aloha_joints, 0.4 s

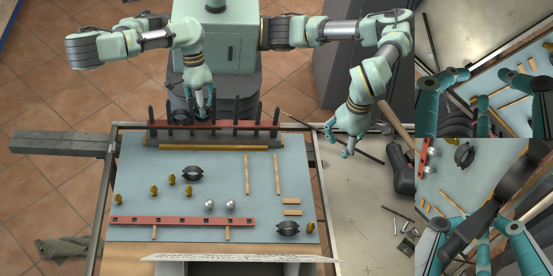R joints 118 22 -81 140 -115 102 84, 331 -26 165, 38 17 -91, -92 -7 -39, 2, tips 0 -14 146, 4 2 147, -8 3 147. L joints 137 52 -123 93 -102 116 -8, 469 360 199, 0 -1 -100, 100 -4 0, 46, tips 0 31 147, 27 -16 147, -26 -16 146. Torso joints 311. Base. Camera 1276 20 1186, -64 -2 -77, -4 100 0
[2.383, 0.912, -2.145, 1.621, -1.778, 2.028, -0.132, 0.32, 0.000, 0.031, 0.147, 0.027, -0.016, 0.147, -0.026, -0.016, 0.146, 2.065, 0.380, -1.415, 2.449, -2.000, 1.773, 1.467, 0.01, 0.000, -0.014, 0.146, 0.004, 0.002, 0.147, -0.008, 0.003, 0.147, 0.311, 0.000, 0.000, 0.000]

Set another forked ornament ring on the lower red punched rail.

[2.383, 0.913, -2.144, 1.622, -1.778, 2.027, -0.132, 0.32, 0.000, 0.031, 0.147, 0.026, -0.016, 0.146, -0.026, -0.016, 0.146, 2.051, 0.372, -1.432, 2.486, -2.046, 1.770, 1.512, 0.00, 0.000, -0.012, 0.145, 0.000, -0.001, 0.144, -0.004, 0.002, 0.145, 0.311, 0.000, 0.000, 0.000]
